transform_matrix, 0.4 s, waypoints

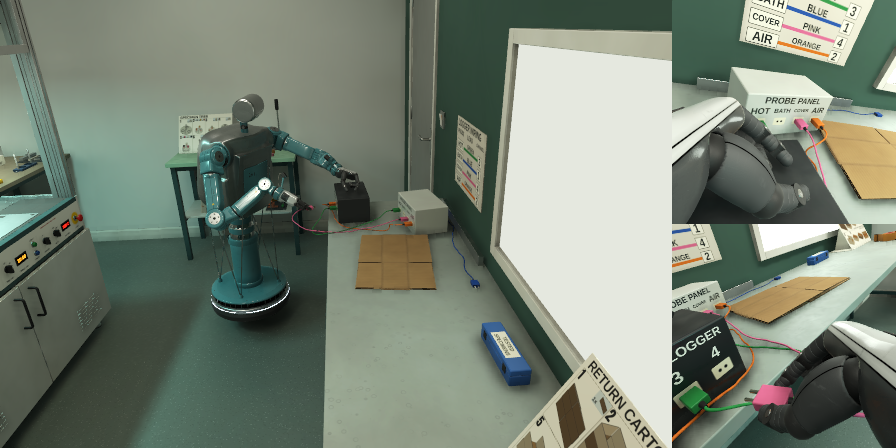R 558 -132 78, 51 62 -60, 78 -63 1, 10, tips 16 29 124, 15 63 126, 7 45 62. L 730 -13 152, 45 -72 -53, -85 -53 0, 13, tips 15 -27 124, 15 -66 125, 6 -43 74. Base. Camera 1735 -1848 867, -47 79 -39, 87 49 -5
right matrix: 0.373 0.777 0.507 0.558 0.471 -0.629 0.618 -0.132 0.799 0.008 -0.601 0.078; gripper: 0.010; thumb: 0.016 0.029 0.124; index: 0.015 0.063 0.126; middle: 0.007 0.045 0.062
left matrix: 0.282 -0.850 0.445 0.730 -0.452 -0.527 -0.720 -0.013 0.846 0.002 -0.533 0.152; gripper: 0.013; thumb: 0.015 -0.027 0.124; index: 0.015 -0.066 0.125; middle: 0.006 -0.043 0.074
base: 0.000 0.000 0.000

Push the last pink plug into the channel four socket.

right matrix: 0.466 0.587 0.662 0.621 0.363 -0.809 0.462 -0.111 0.807 0.025 -0.590 0.064; gripper: 0.000; thumb: 0.020 0.065 0.109; index: 0.022 0.028 0.109; middle: 0.007 0.045 0.063
left matrix: 0.282 -0.850 0.445 0.730 -0.452 -0.527 -0.720 -0.013 0.846 0.002 -0.533 0.150
